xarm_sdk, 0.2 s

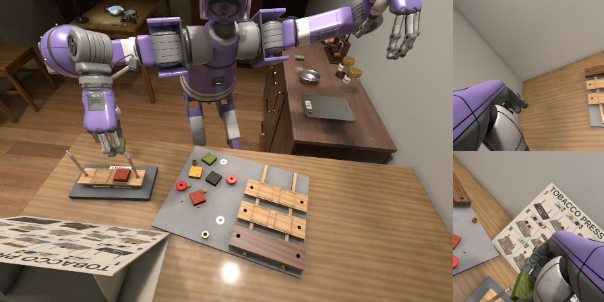R 405 -368 1017, -1 -4 -100, 99 -12 0, 35, tips 14 21 125, 24 70 126, 6 71 125, -10 43 55. L 419 300 1215, 0 0 -100, -100 0 0, 96, tips 15 12 123, 21 -106 124, 4 -106 125, -13 -107 122. Base. Camera 837 -228 1438, -61 22 -76, 29 96 4
right.set_servo_cartesian([405.3, -367.6, 1016.7, 180.0, 2.5, 83.0])
right.set_gripper_position(309)
right.move_thumb(14.4, 20.7, 124.5)
right.move_index(23.9, 70.0, 125.9)
right.move_middle(6.4, 71.1, 124.9)
right.move_ring(-9.9, 42.7, 55.5)
left.set_servo_cartesian([418.9, 300.2, 1214.8, 180.0, 0.0, -89.9])
left.set_gripper_position(850)
left.move_thumb(15.1, 12.0, 123.1)
left.move_index(21.1, -105.7, 124.2)
left.move_middle(4.0, -106.2, 125.3)
left.move_ring(-12.5, -106.9, 121.5)
base.move(0.0, 0.0, 0.0)

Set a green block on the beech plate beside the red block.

right.set_servo_cartesian([390.4, -418.9, 1014.7, 180.2, 3.0, 77.0])
right.set_gripper_position(177)
right.move_thumb(16.3, 39.6, 120.5)
right.move_index(22.7, 59.7, 123.7)
right.move_middle(6.1, 63.4, 122.4)
right.move_ring(-9.8, 42.8, 55.4)
left.set_servo_cartesian([419.0, 300.1, 1214.9, 180.0, 0.0, -89.9])
base.move(-0.2, -0.1, 0.0)
